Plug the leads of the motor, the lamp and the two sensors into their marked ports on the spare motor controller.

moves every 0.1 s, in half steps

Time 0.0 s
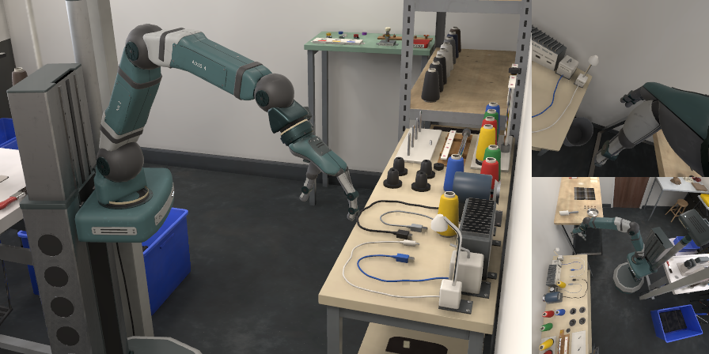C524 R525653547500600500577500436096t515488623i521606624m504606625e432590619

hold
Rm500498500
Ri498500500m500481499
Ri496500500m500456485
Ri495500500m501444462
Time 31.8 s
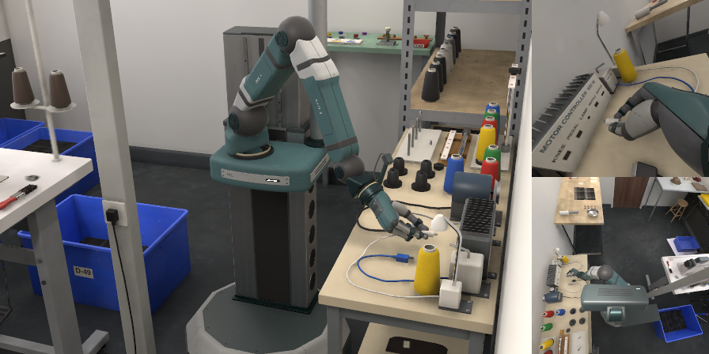C524 R586702603588546488474526407001t516535624i516559626m506544565e515599674

R538500482521508494500m500501498
R530502486513504496500m500501498
R527506488
R525504488500498500500
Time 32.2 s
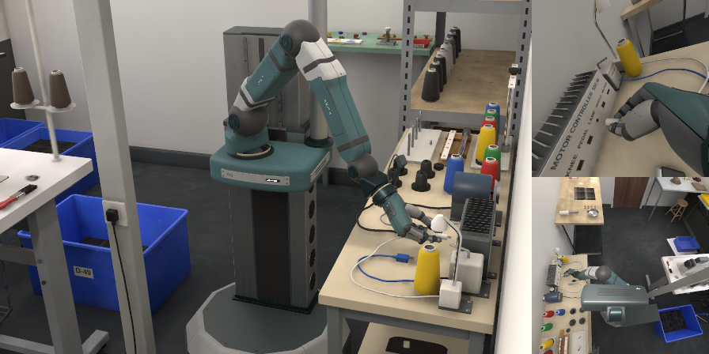C524 R592703600589545490472535410002t516535624i516559626m506545563e518601673

R516502494
hold
R500498500500500500500
R500500500
hold
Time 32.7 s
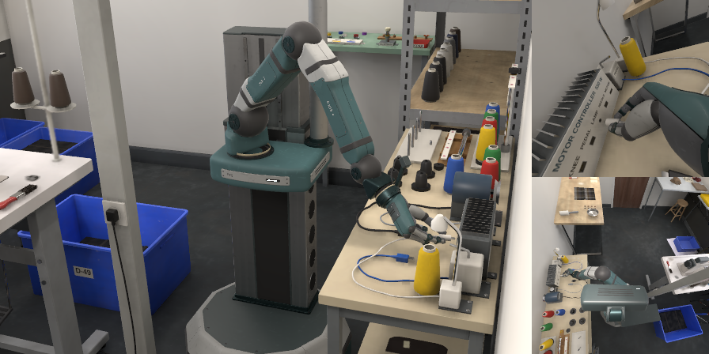C524 R594703599589545490472534410002t516535624i516559626m506545562e519602672

R503498497508504500500
R506496497515506502500
R504496499513504502500
hold
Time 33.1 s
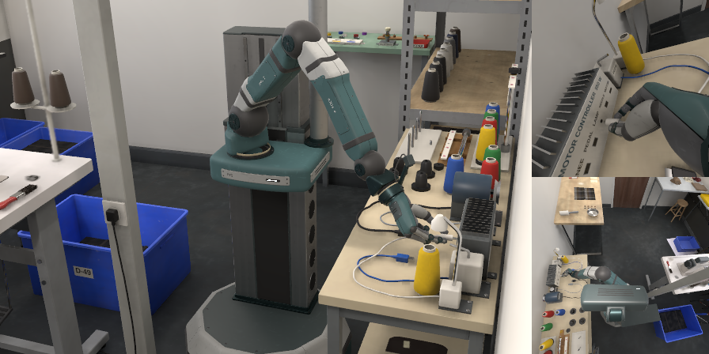C524 R595702599588546491470540414002t516535624i516559626m506545562e518602673

hold
R500500500
R501500499
R503502497
R506502497
R506500497t502509498i501491497
